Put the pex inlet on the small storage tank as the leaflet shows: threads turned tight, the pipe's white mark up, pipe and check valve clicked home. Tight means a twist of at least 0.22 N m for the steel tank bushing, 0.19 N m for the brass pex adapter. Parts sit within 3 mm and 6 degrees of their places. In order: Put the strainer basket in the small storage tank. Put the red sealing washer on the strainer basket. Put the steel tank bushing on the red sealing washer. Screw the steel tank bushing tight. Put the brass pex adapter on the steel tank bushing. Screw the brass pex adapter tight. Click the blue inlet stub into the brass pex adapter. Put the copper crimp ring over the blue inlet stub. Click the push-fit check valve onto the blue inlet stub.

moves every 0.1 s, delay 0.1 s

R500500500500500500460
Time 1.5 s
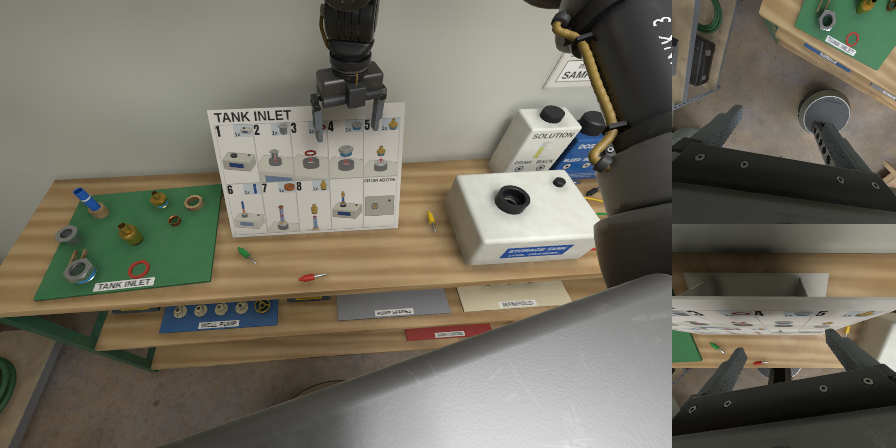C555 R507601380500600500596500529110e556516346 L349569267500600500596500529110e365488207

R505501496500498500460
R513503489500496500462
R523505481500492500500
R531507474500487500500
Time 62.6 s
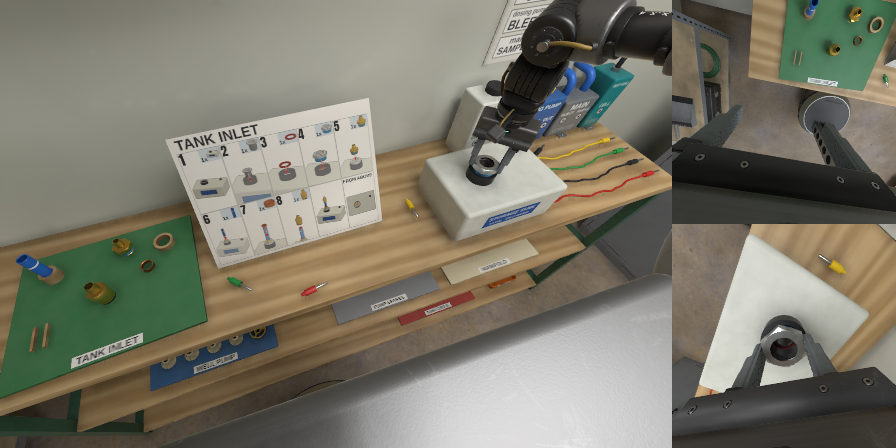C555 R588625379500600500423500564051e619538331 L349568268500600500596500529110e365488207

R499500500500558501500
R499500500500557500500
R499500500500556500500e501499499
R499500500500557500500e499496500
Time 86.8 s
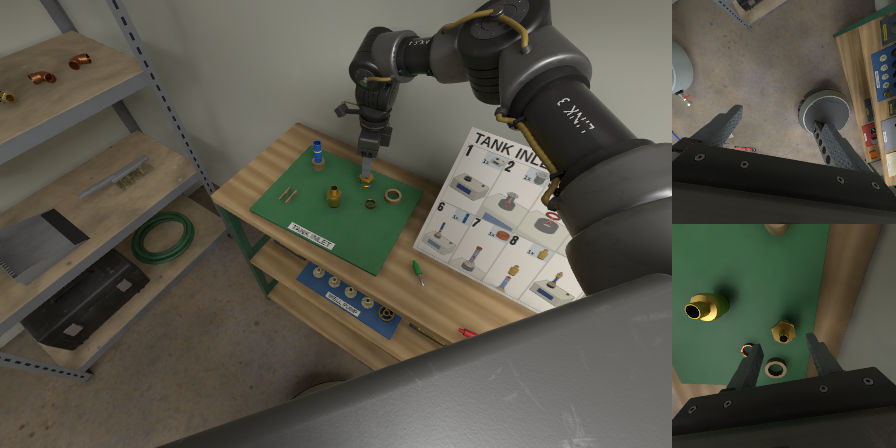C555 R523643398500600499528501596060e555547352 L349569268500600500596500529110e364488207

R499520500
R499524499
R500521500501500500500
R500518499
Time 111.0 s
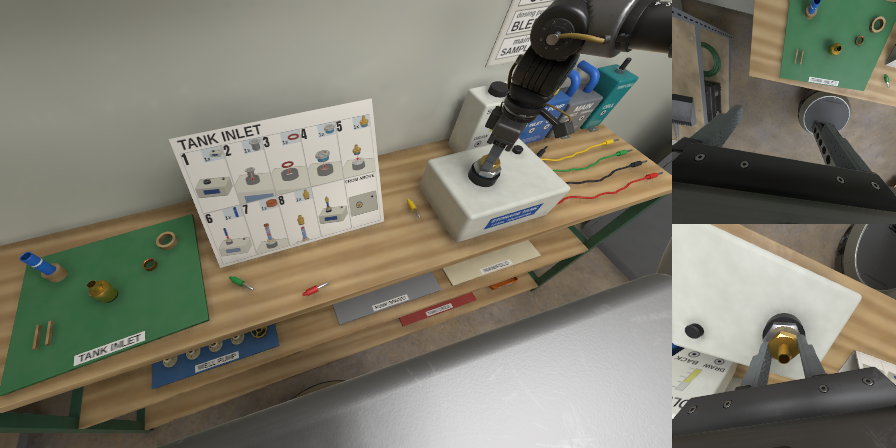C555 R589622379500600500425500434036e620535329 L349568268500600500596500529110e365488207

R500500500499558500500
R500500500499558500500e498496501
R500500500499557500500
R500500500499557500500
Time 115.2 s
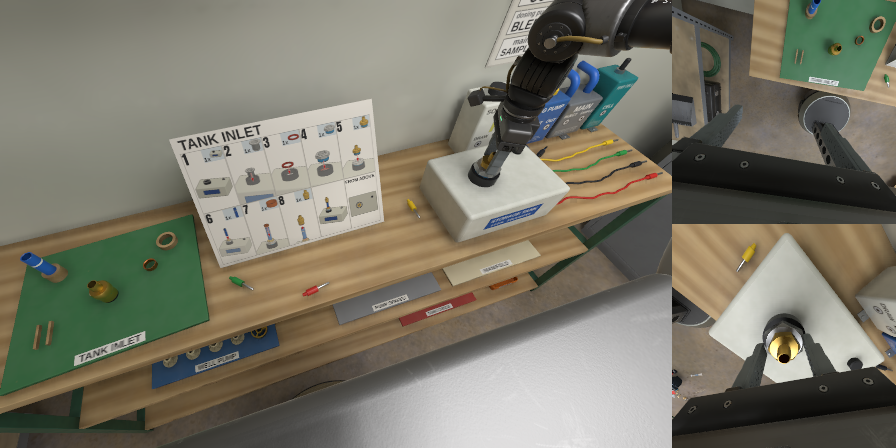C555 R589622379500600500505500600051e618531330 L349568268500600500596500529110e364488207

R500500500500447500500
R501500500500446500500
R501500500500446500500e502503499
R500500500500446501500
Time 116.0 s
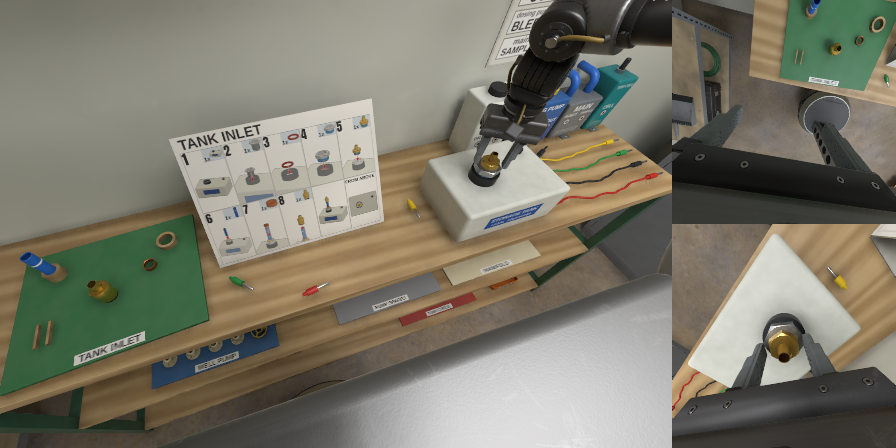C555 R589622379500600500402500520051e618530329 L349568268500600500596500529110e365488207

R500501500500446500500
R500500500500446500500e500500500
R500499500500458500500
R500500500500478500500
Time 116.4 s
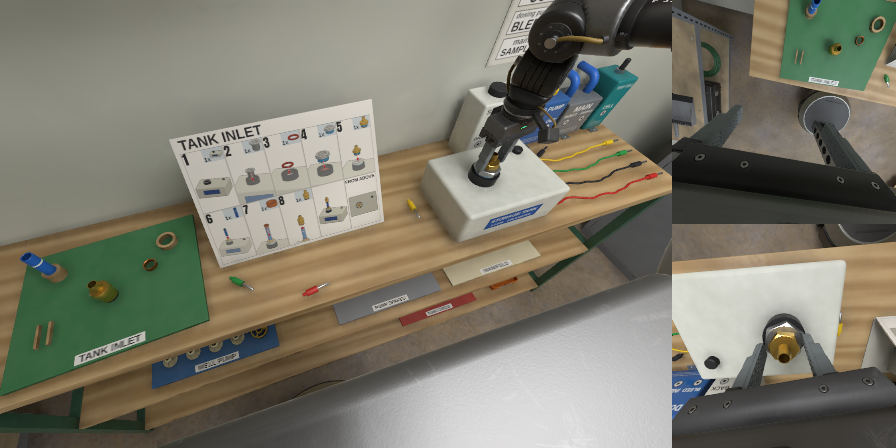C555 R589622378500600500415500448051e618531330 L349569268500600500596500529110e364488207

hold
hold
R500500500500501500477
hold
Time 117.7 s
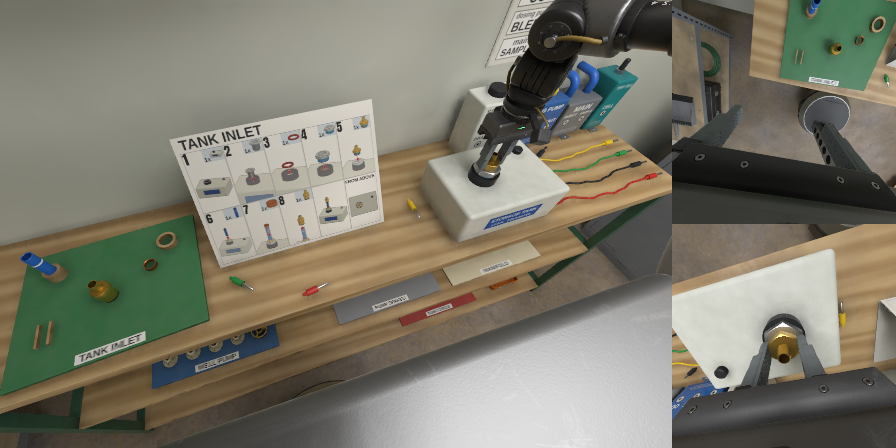C555 R589623379500600500400500490036e619534330 L349569268500600500596500529110e364488207

R500504500500553500500
R500505500500553500500e501505500
R500505500500553500500e501504500
R500505500500554500500e501505500
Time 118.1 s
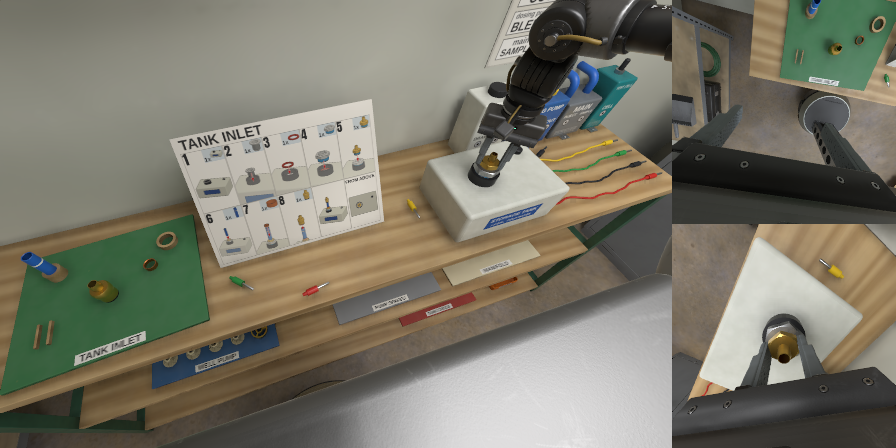C555 R589623379500600500421500561036e620536330 L349569268500600500596500529110e365488208

R500505500500554500500e501504500
R500505500499554500500e500500500
R500504500499554500500e500501500
R500504500499554500500e501505500
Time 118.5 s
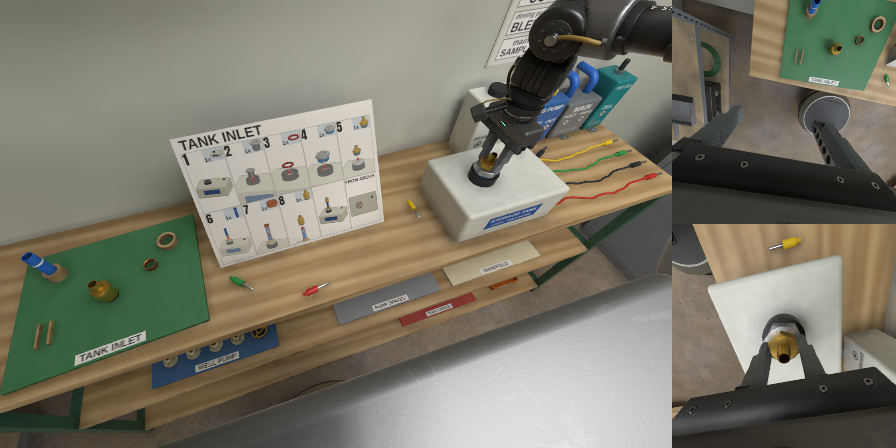C555 R589623379500600500475500597036e620536330 L349569268500600500596500529110e365488208

R500504500499553500500e500500500
R500504500499551500500e498497501
R500504500499547500500
R500504500499541500500
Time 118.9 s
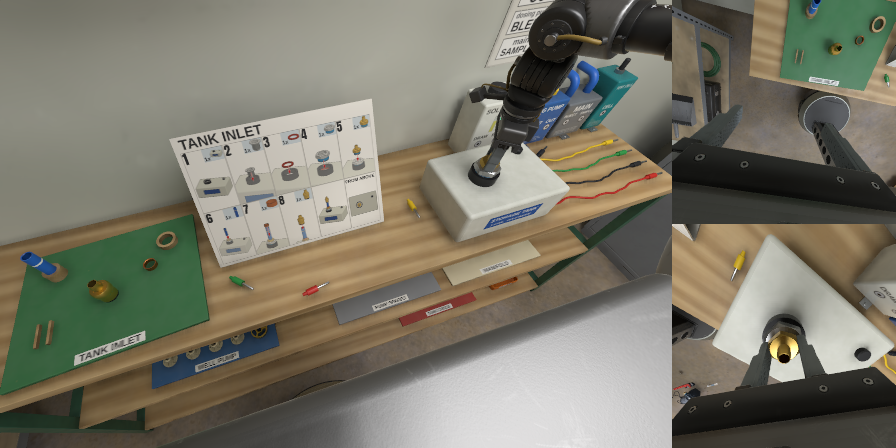C555 R589622379500600500553500585036e620536330 L349568268500600500596500529110e365488208

R500504500499534500500
R500504500499528500500
R500504500500524500500e500500500
R500504500500519500500e499496500
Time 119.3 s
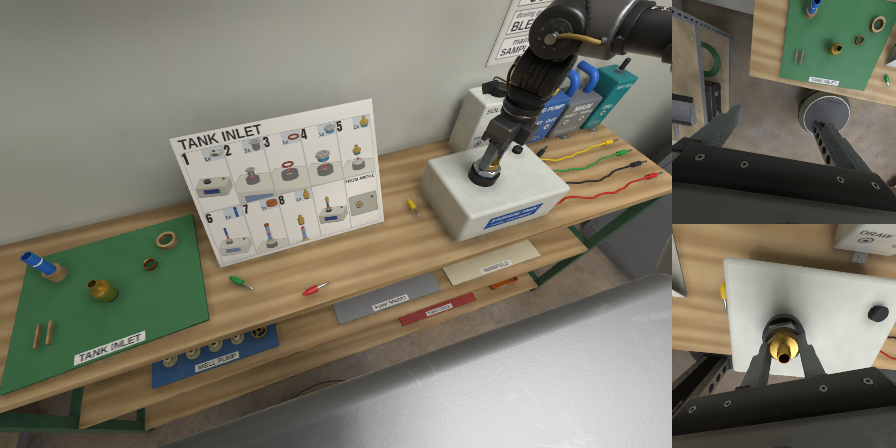C555 R589622379500600500584500555036e620537330 L349568268500600500596500529110e365488208

R500504500499516500500e499495500
R500504500499514500500e500499500
R500504500499513500500e500500500
R500504500499513501500
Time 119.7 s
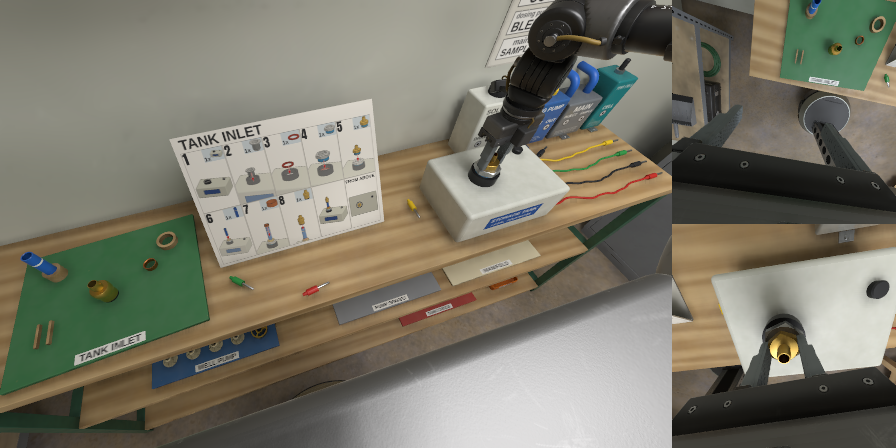C555 R589623379500600500593500538036e620536330 L349568268500600500596500529110e365488208

R500504500500513500500
R500504500500511500500
R500504500499508501500
R500504500499506501500
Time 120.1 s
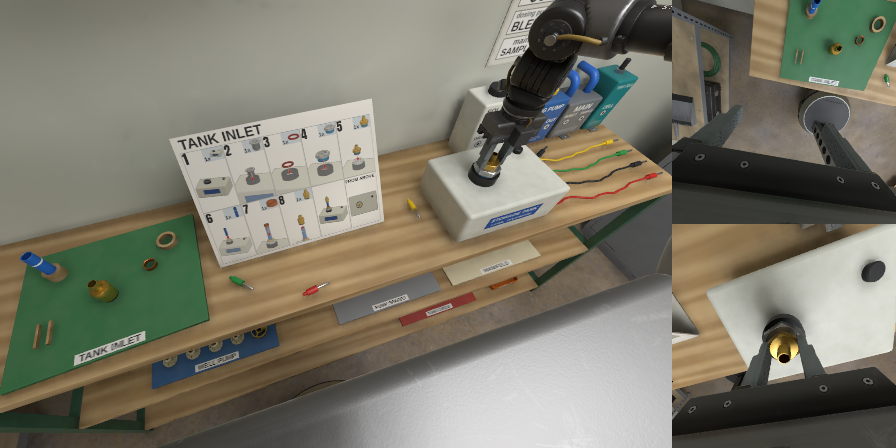C555 R589623379500600500598500522036e620536330 L349568268500600500596500529110e365488208

R500504500500505500500
R500501501500499500500
hold
hold
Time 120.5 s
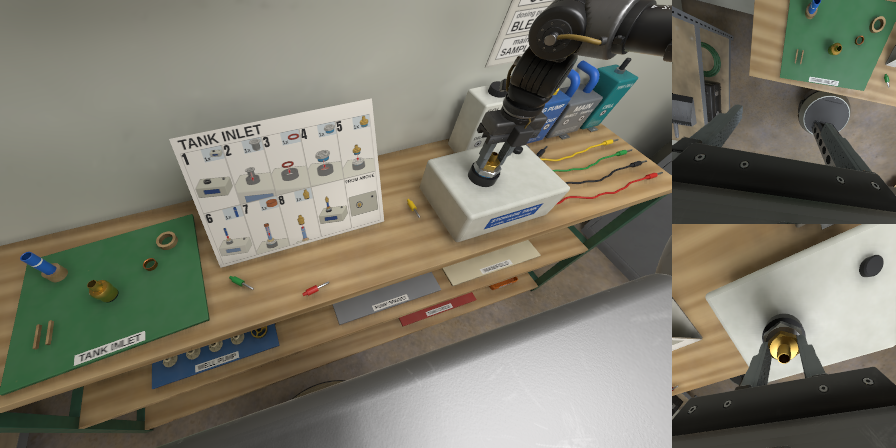C555 R589622379500600500598500519036e620536330 L349568268500600500596500529110e365488207

hold
hold
R500501501500499500515
hold
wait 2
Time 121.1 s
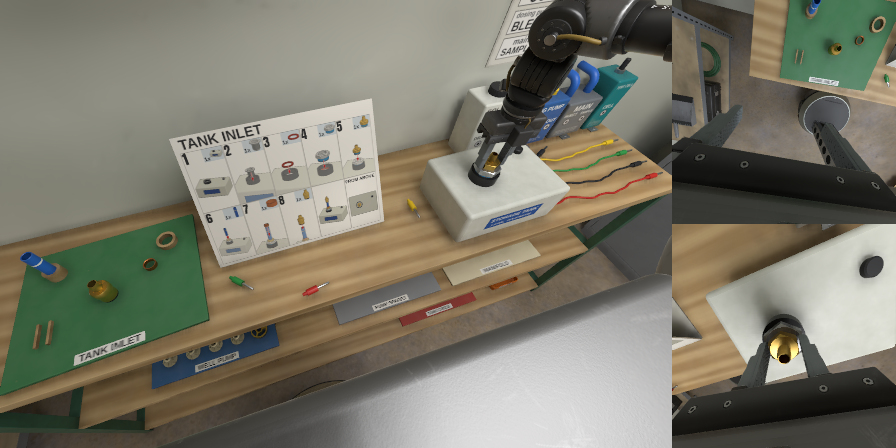C555 R589623379500600500598500520051e619536330 L349568268500600500596500529110e365488207

R500497499
R500484499
R499470499500499501500e499479496
R493460494500496501500e498470494
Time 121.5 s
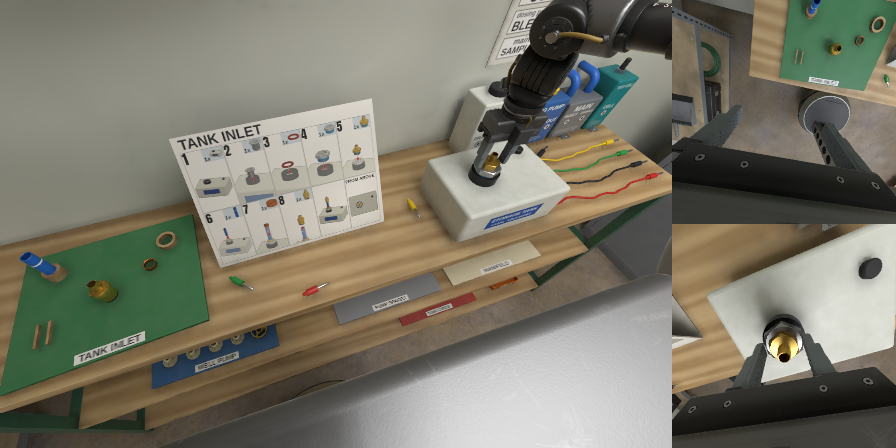C555 R589620379500600500598500520051e620535329 L349568268500600500596500529110e365488207

R484458486500493500500e497466492
R469466473500490499500e495471494
R456478462499488499493e493475496
R448492456499486500500e489483502
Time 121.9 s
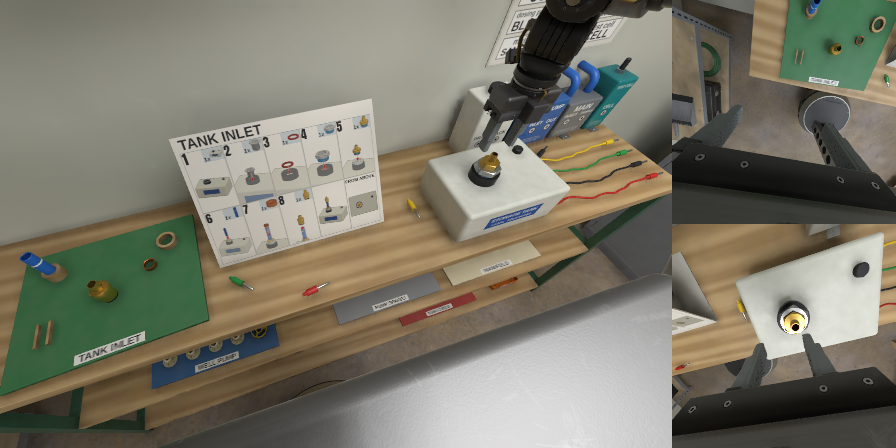C555 R583605373500600501596500529051e619523326 L349568268500600500596500529110e365488207

R447501455499486500500e485489507
R451507458499487501500e481493511
R458508465499490501500
R468507473499493501500
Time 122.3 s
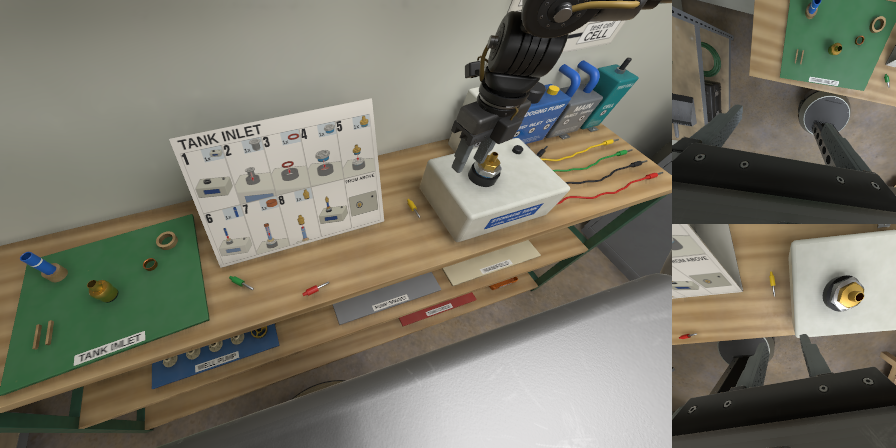C555 R560604355500600501588499548044e611516330 L349568268500600500596500529110e365488207

R478505482499495501500
R489503491
hold
hold
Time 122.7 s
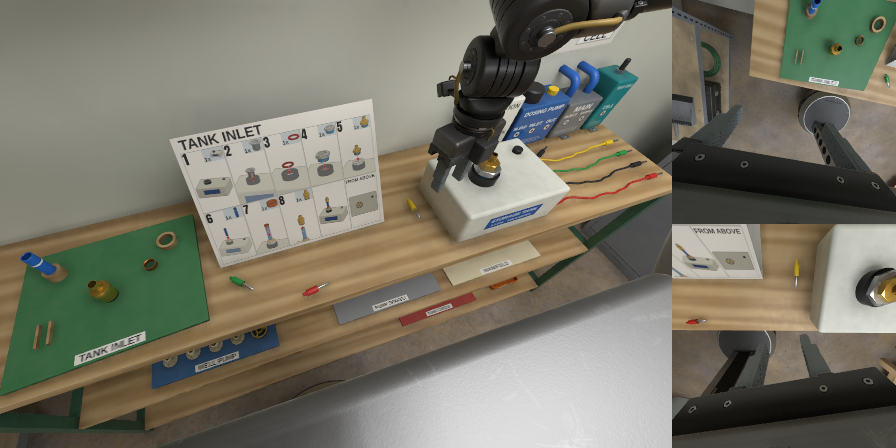C555 R552606348500600500585500553044e608516332 L349569268500600500596500529110e365488207

hold
hold
B500500502
B500500507
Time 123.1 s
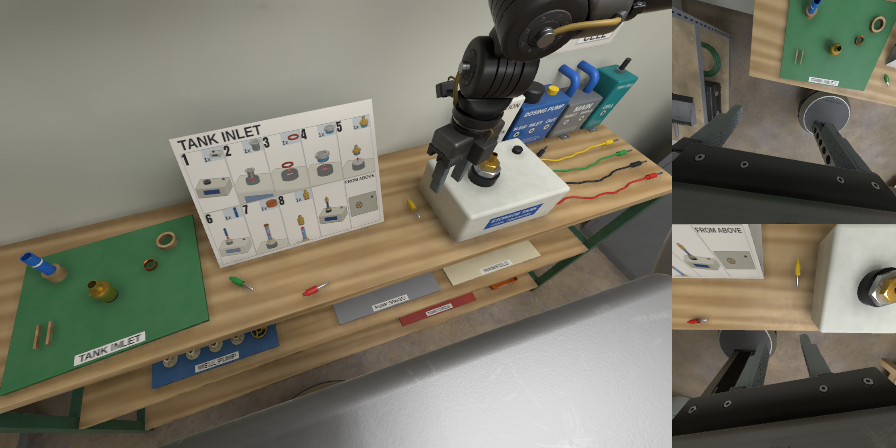C555 R552606348500600500585500553044e608516332 L349568268500600500596500529110e365488207

B500500515
R500500499 B500500523
R499500499 L499500499 B500500531
B500500539
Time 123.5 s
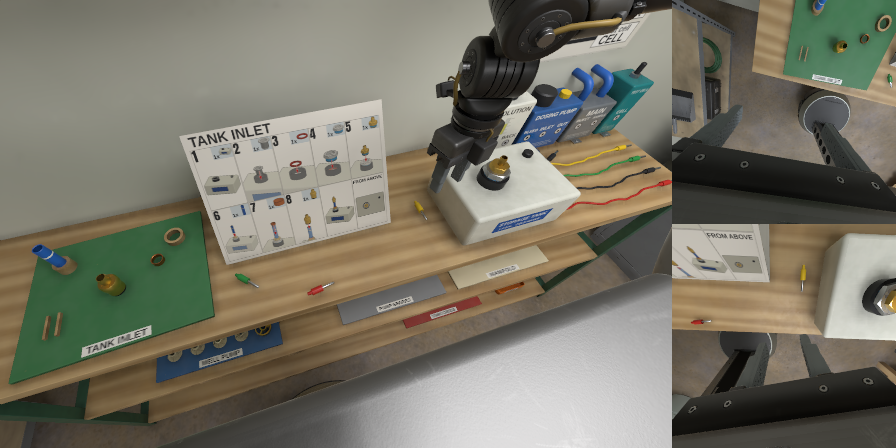C555 R552606348500600500585501553044e606517333 L349568268500600500596500529110e365488205

L499500499 B500500546
R499499500 B500500552
L500500499 B500500558
L500500498 B500500563
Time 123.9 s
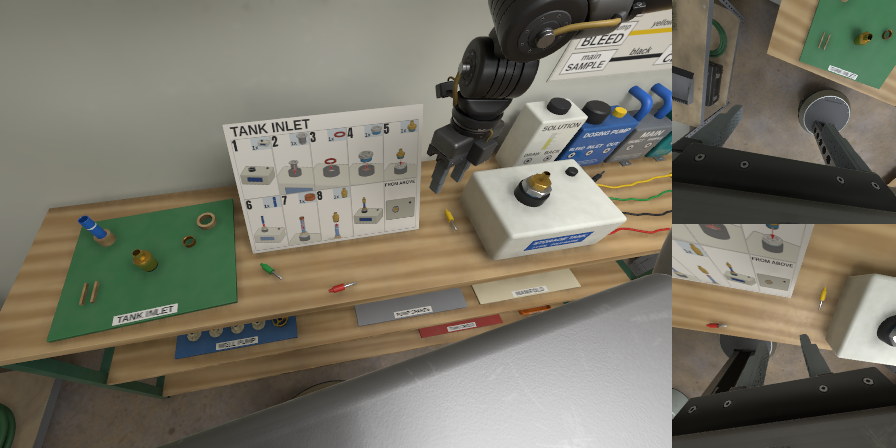C555 R552606348500600500585501553044e605516334 L349568267500600500596500529110e365488204

R499500500 B500500568
B500500573
B500500576
B500500580
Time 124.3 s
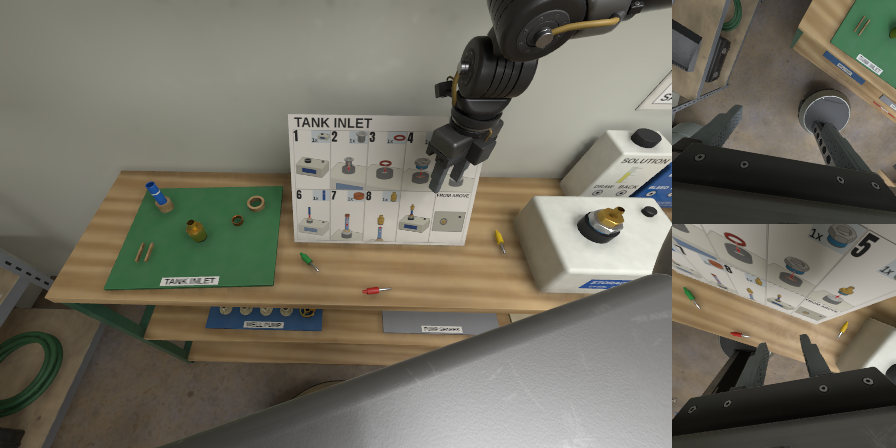C555 R552606348500600500585501553044e607516332 L349568267500600500596500529110e365488207

B500500582
B500500582
B500500583
B500500583
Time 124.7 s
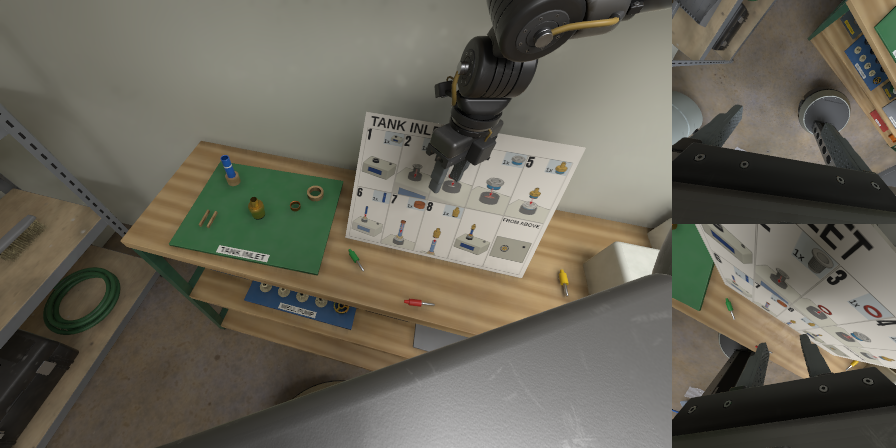C555 R552606348500600500585500553044e604516335 L349569267500600500596500529110e365488202

B500500583
B500500580
B500500578
B500500576
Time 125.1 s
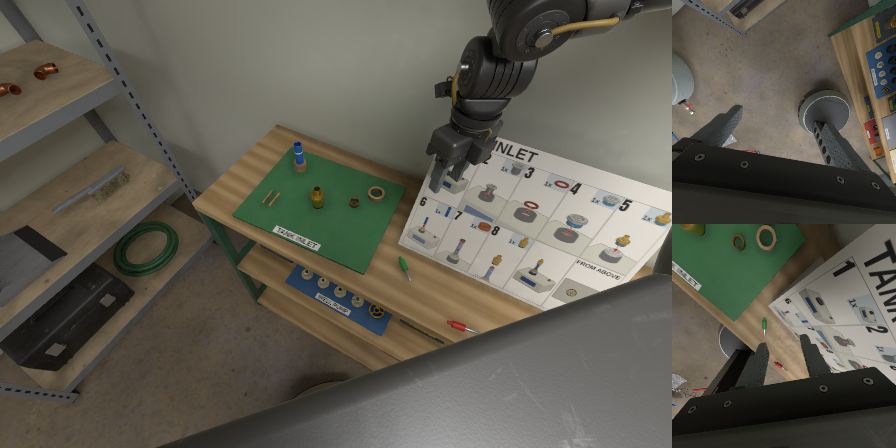C555 R552606348500600500585500553044e604516335 L349569267500600500596500529110e365488202

B500500570
B500500566
B500500562
B500500555
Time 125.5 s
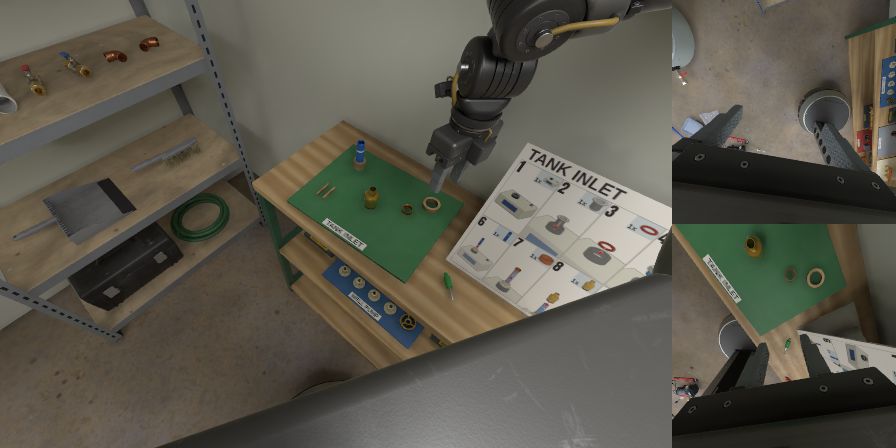C555 R552606348500600500585500553044e605516335 L349569267500600500596500529110e365488204

R501500500 B500500549
B500500543
L501500501 B500500535
R501500500 B500500528
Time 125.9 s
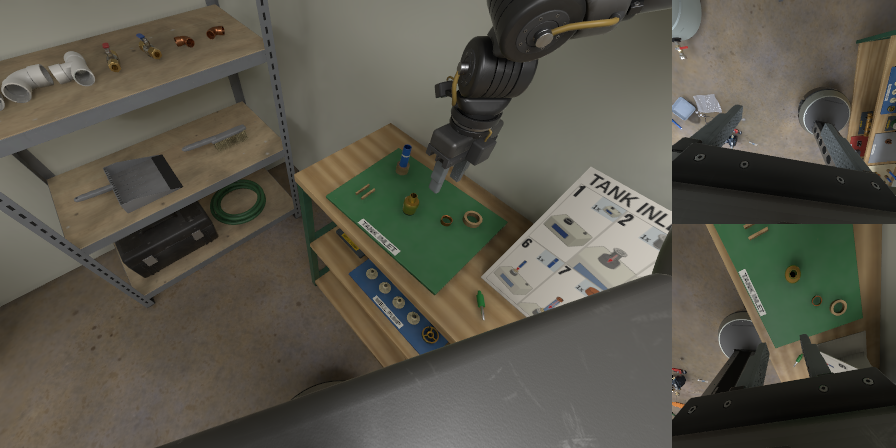C555 R552606348500600500585500553044e606516334 L349569267500600500596500529110e365488205

B500500519
R501500500 B500500512
R502500499 L501499501
hold
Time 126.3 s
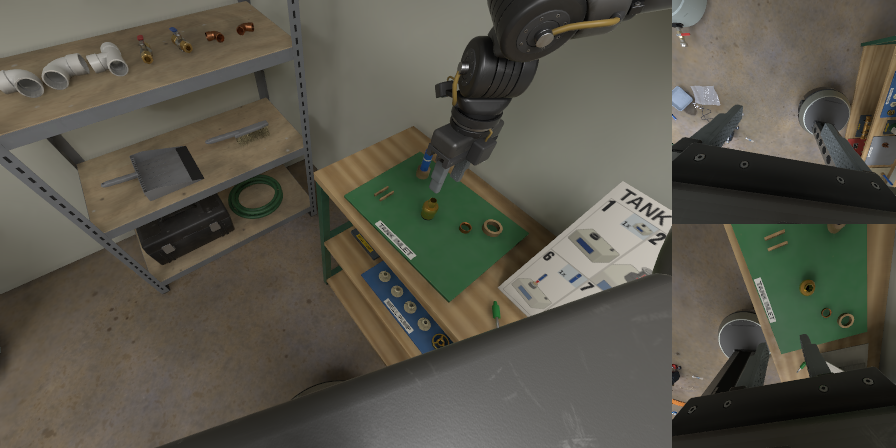C555 R552606348500600500585500553044e608516332 L349569267500600500596500529110e365488207

R501500500
hold
hold
R500500502
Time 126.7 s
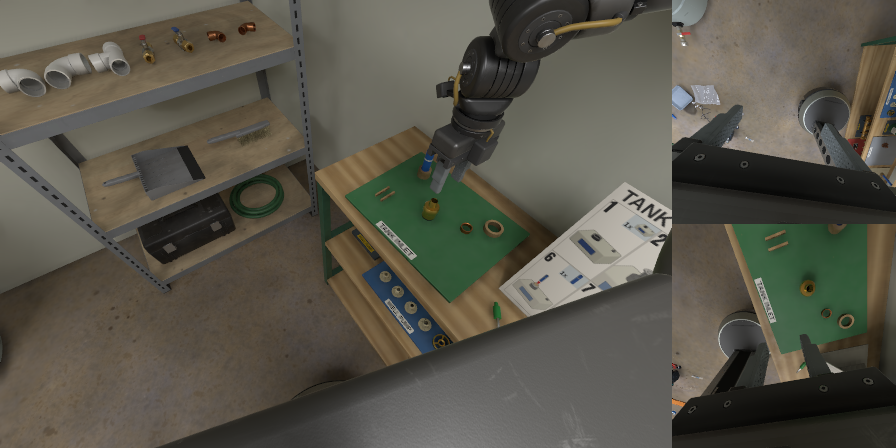C555 R552606348500600500585500553044e608517332 L349568268500600500596500529110e365488207

R503502514500499500500
R506505530500497500500
R509508549500495500500
R511510562500493500500e484507512
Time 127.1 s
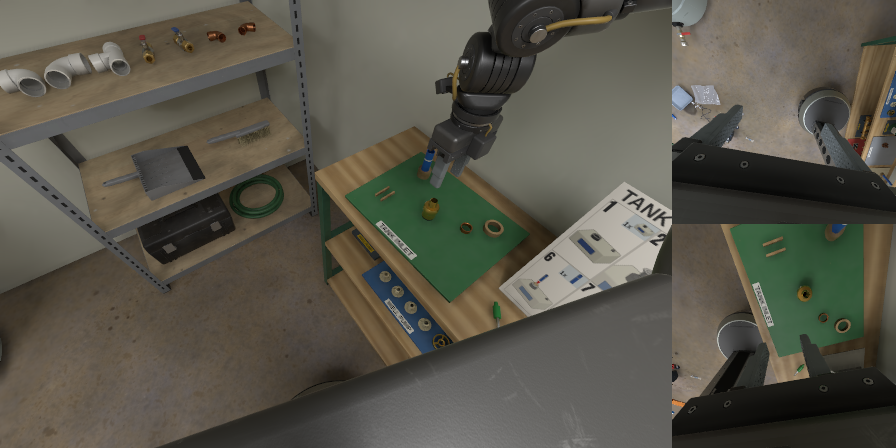C555 R554607357500600499584501555044e606519334 L349568268500600500596500529110e365488207

R512512568501492500500e477507515
R512515571501492500500e470509518
R512521569501492500500e465519522
R512527564501492500500e463529523
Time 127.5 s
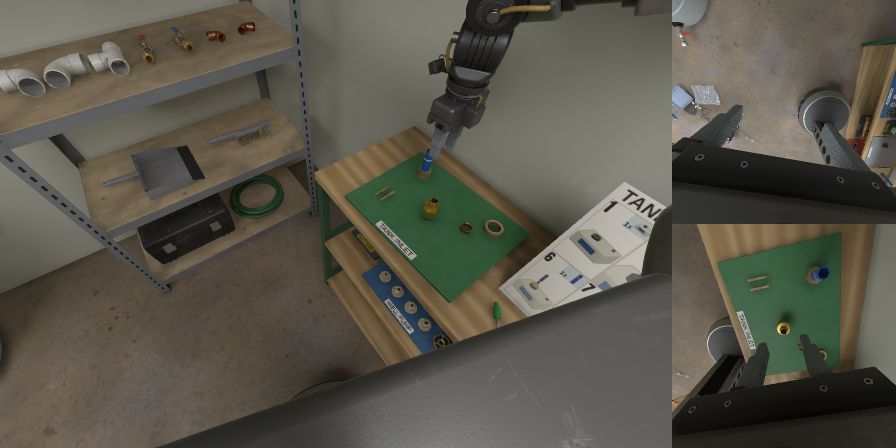C555 R558612380499600499578501563044e598521339 L349568267500600500596500529110e365488207

R510535551502493500500e467537521
R507539537502494499500e473538516
R504534520501496499500
R501525507501498500500
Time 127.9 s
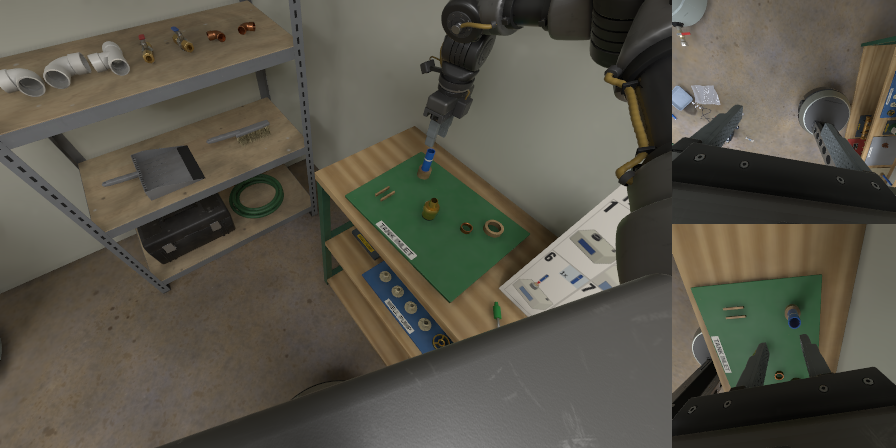C555 R563626402500600499571501571044e583537348 L349568267500600500596500529110e365488207

R500514501
hold
hold
hold
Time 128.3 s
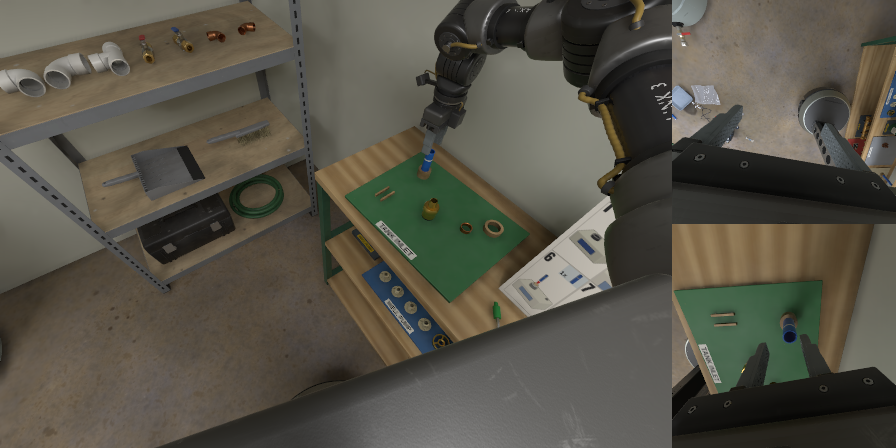C555 R563631403499600500570501571044e583540349 L349568268500600500596500529110e365488207

hold
hold
R502510503
R505520505e495519503
R504526505e494524503
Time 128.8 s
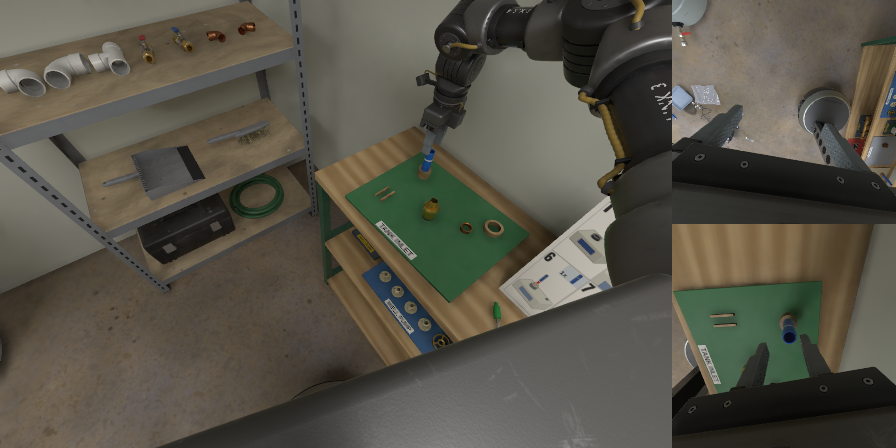C555 R563634404499600500570501571044e582543350 L349568268500600500596500529110e364488207

R502527503
R501525501
R500520500
R500512499
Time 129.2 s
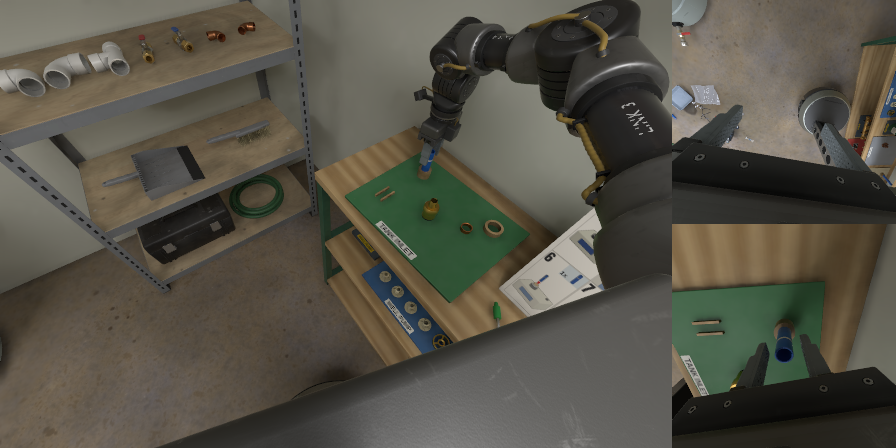C555 R564644405499600499570501571044e580551350 L349568267500600500596500529110e365488207

hold
hold
R500500500500500500469
hold
hold
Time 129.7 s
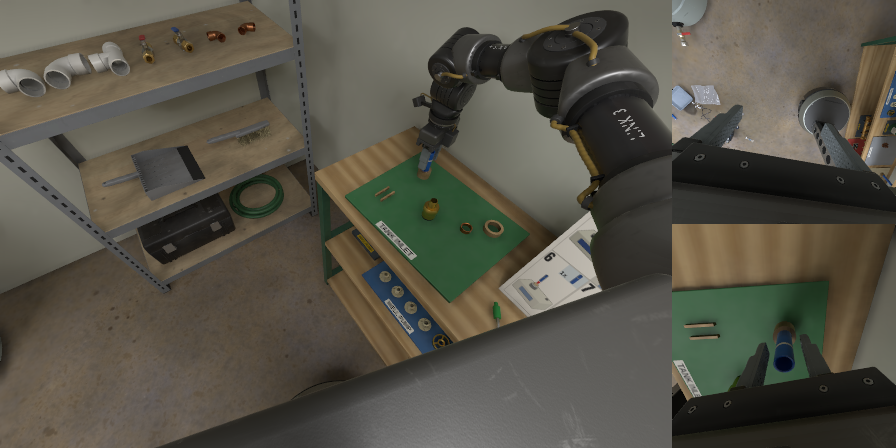C555 R564646405499600500570501571044e579552350 L349568268500600500596500529110e365488207

hold
hold
hold
hold
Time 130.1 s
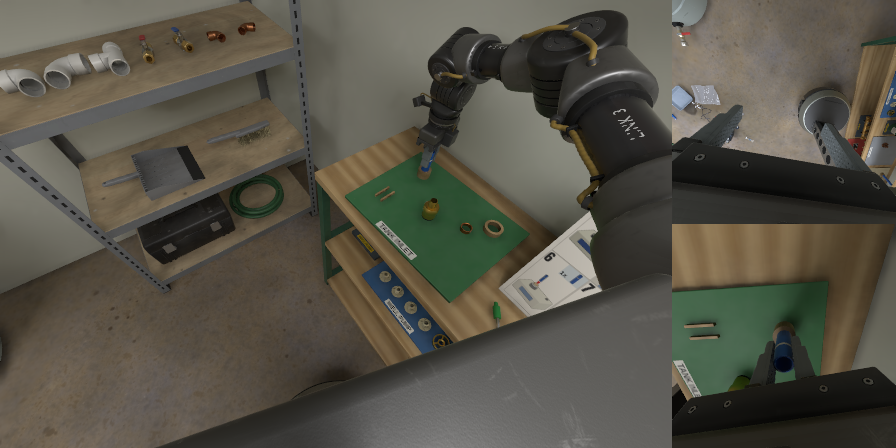C555 R564646405500600500570500571021e579552350 L349569267500600500596500529110e365488207

hold
R500487500500500500490
R500473499
R500456494
R500448486
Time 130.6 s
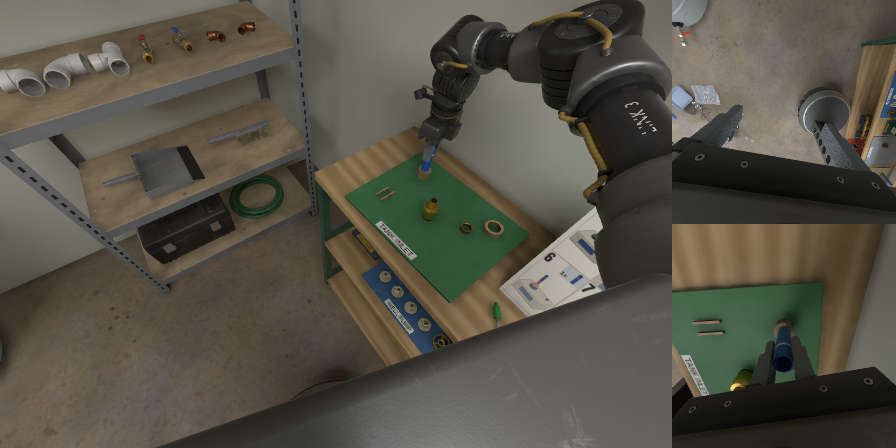C555 R564637404500600500570500571021e583545349 L349569267500600500596500529110e365488207

R499446473e531460487
R498451461
R498458451e539464478
R498466445499500500500e536470477
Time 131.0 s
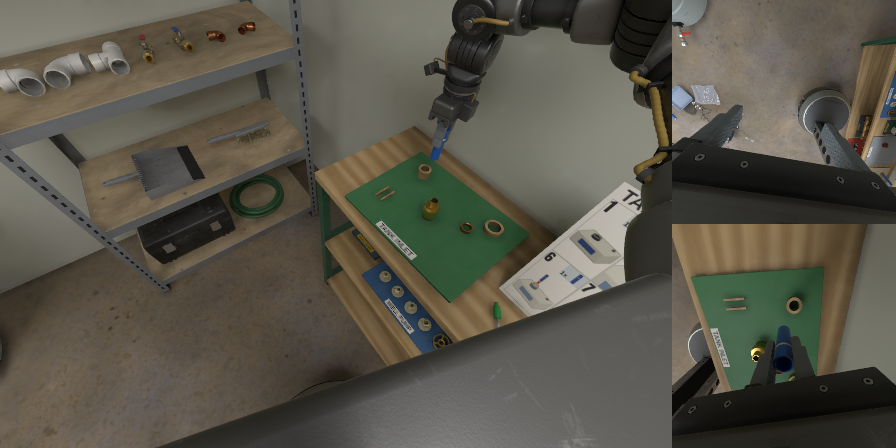C555 R563617390500600501570499571021e597530342 L349568268500600500596500529110e365488207

R498472441e533476477
R497475439e530477476
R497479439e526481478
R498482439e521482479
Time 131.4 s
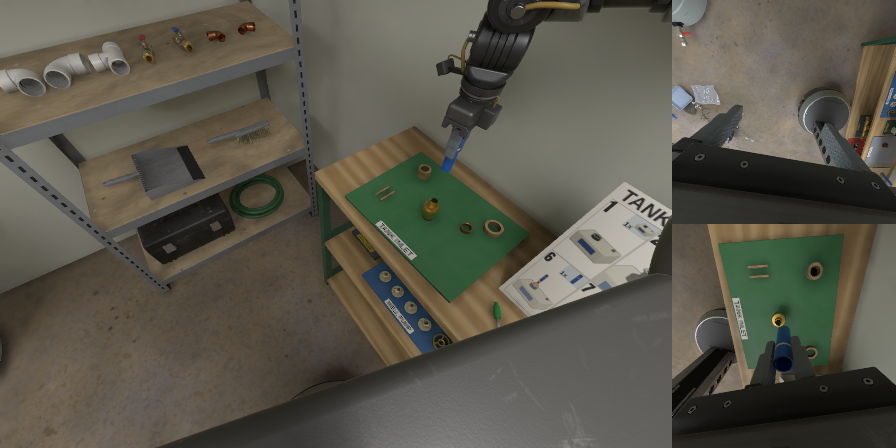C555 R562606366500600501570499571021e610521332 L349568268500600500596500529110e365488207

R498486446e515484482
R498489455e511487485
R499493466
R499495478
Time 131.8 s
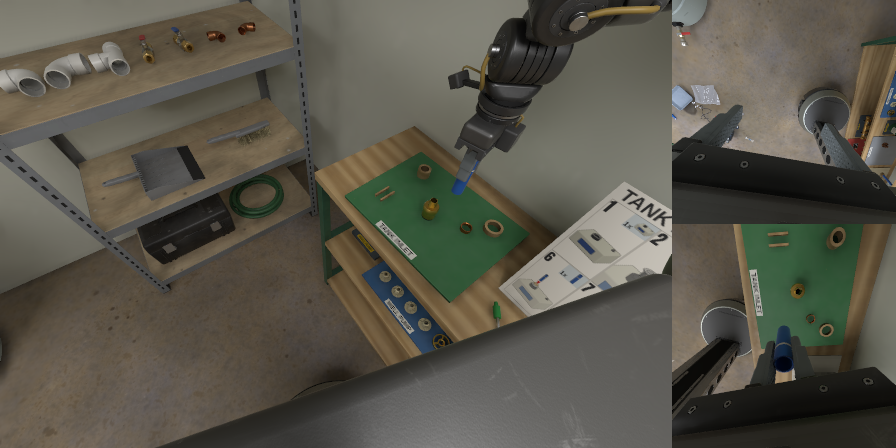C555 R561601349500600501570499571021e615516327 L349568268500600500596500529110e365488207

R499498489
R500499496
hold
hold
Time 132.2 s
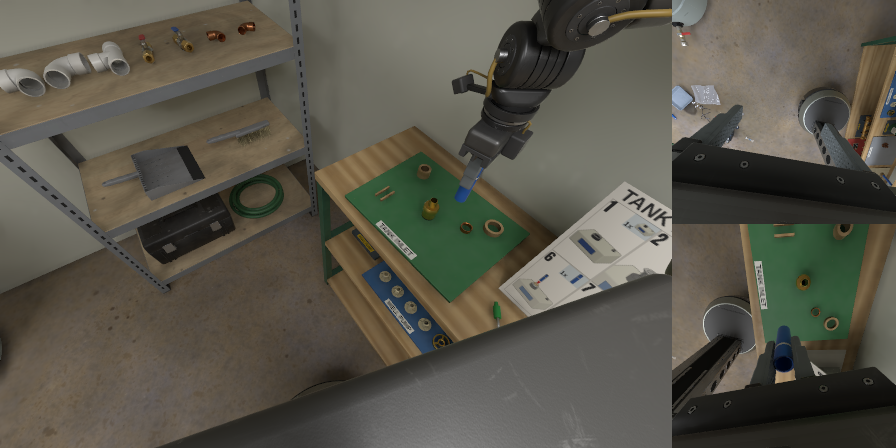C555 R561600345500600500570500571021e616515325 L349568267500600500596500529110e365488207

hold
B500500499
B500500494
B500500486
B500500477
R501501500 L501499501 B500500470
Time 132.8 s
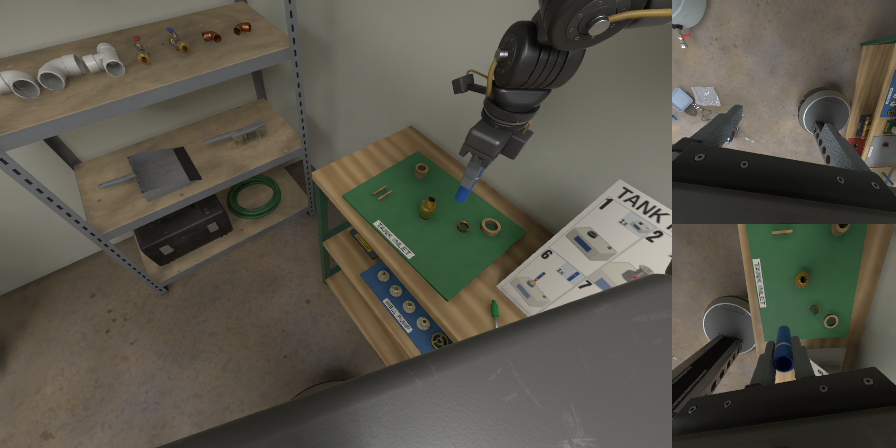C555 R561600345500600500570500571021e618515324 L350568268500600500596500529110e365488209

B500500463
R501500499 L501500501 B500500457
B500500451
B500500445
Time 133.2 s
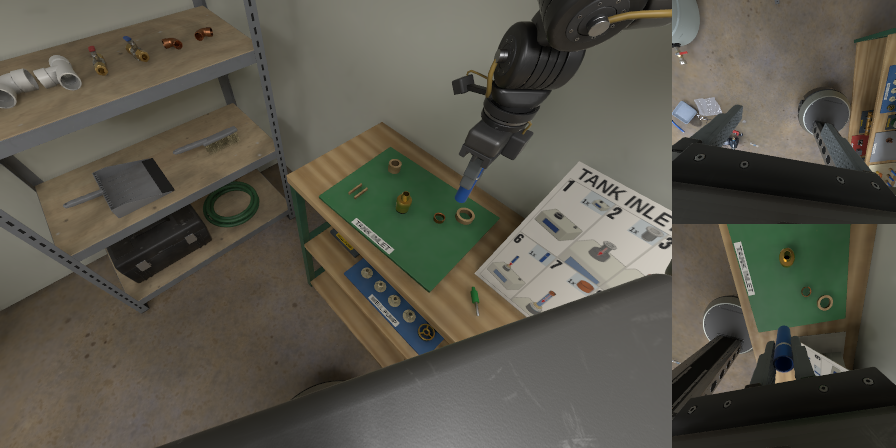C555 R561601345500600500570500571021e619515323 L350568268500600500596500529110e364488210

R501500500 B500500439
L501499501 B500500435
B500500430
B500500426
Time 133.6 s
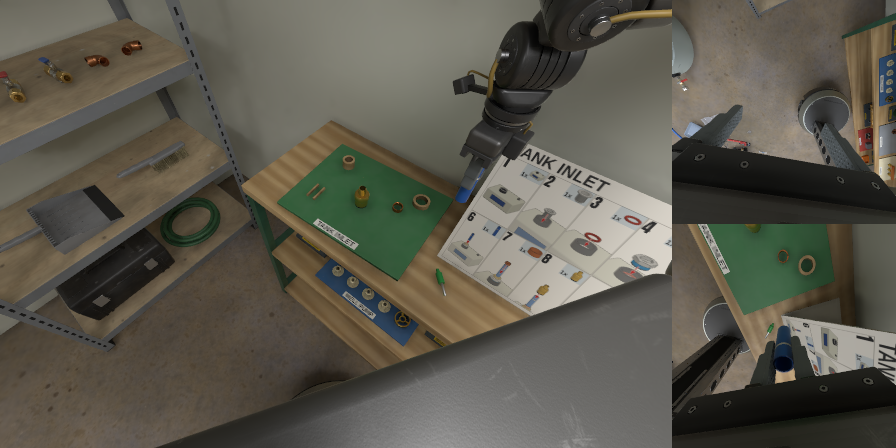C555 R561601345500600500570500571021e620515322 L350568268500600500596500529110e364488211

B500500422
R501500499 B500500421
B500500419
B500500417
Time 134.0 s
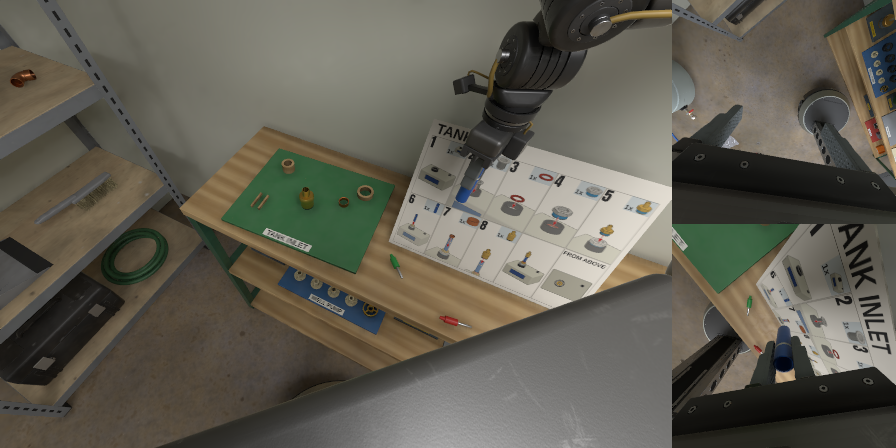C555 R561601344500600500570500571021e620515321 L350568268500600500596500529110e364488212

L500500500 B500500415
B500500416
B500500417
B500500419
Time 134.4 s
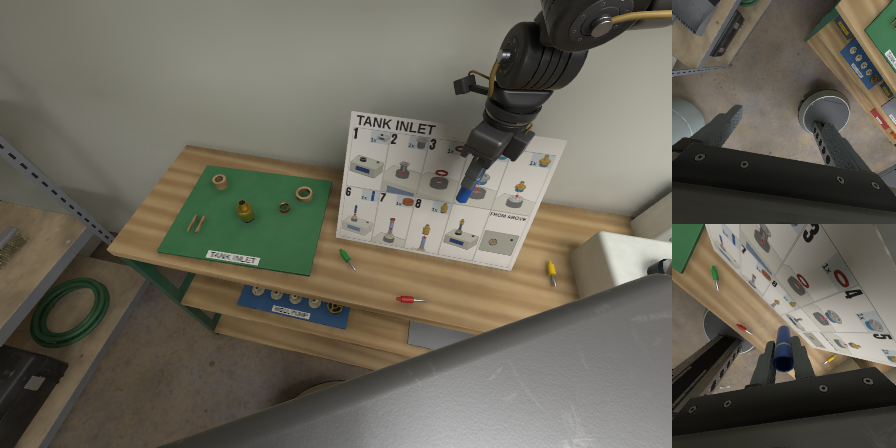C555 R561601344500600500570500571021e617515325 L350568268500600500596500529110e365488208

B500500422
B500500424
B500500427
B500500432
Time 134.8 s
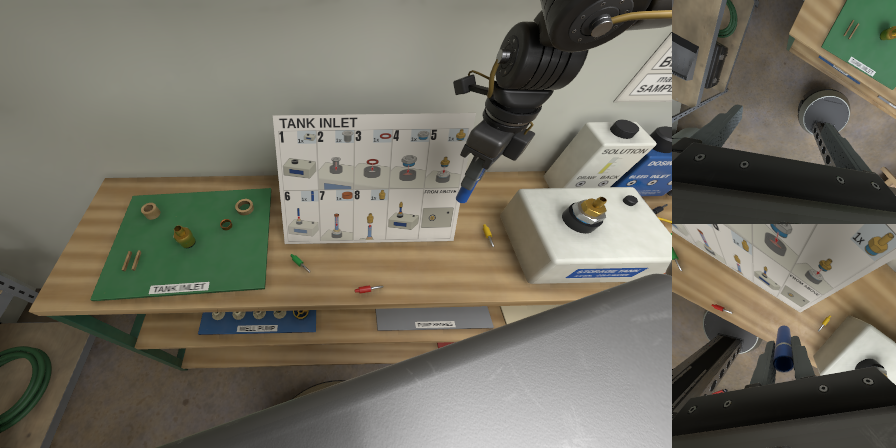C555 R561601344500600500570500571021e620515322 L350568268500600500596500529110e364488212

B500500437
L500500499 B500500442
R499500500 B500500448
B500500454
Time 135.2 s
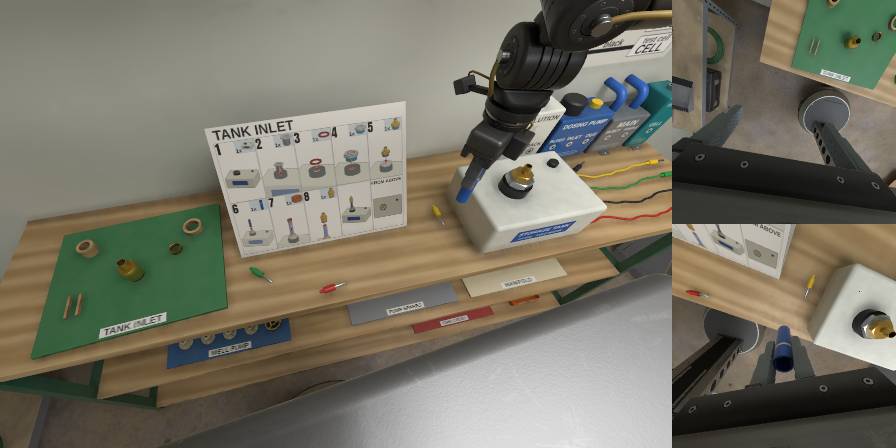C555 R561601344500600500570500571021e619515323 L350568268500600500596500529110e364488210

L499500499 B500500460
B500500469
R499499500 B500500475
L500500499 B500500483
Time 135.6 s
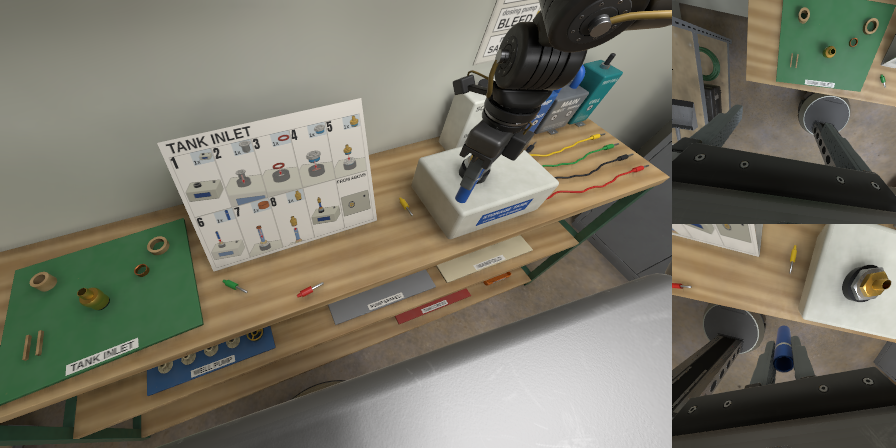C555 R561601345500600500570500571021e617515325 L350568268500600500596500529110e365488208

L499500498 B500500490
R499500500
hold
hold
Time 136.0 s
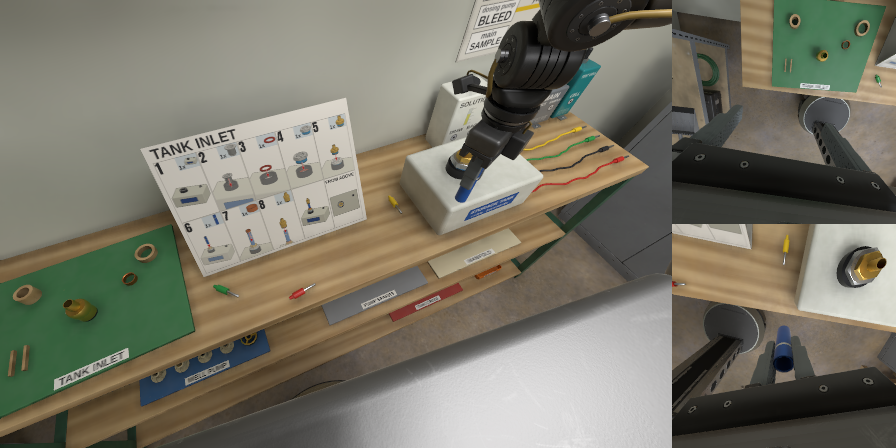C555 R561601345500600500570500571021e616515325 L349568268500600500596500529110e365488207

hold
hold
R505496510
R509490521
